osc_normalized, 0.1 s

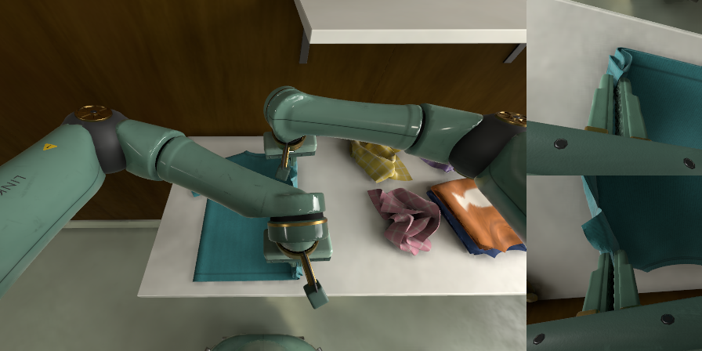R 557 -70 848, 30 -12 -94, 1 99 -13, 3. L 315 -71 805, 1 -13 -99, 0 99 -13, 5. Base. Head 0 52. Camera 185 0 1264, 61 0 -79, 0 -100 0

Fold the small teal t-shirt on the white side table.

[0.000, 0.046, 0.000, -0.009, 0.001, -0.003, 0.98, 0.001, 0.016, 0.003, -0.012, 0.000, 0.000, 0.88, 0.000, 0.000, 0.000, 0.000, 0.000]
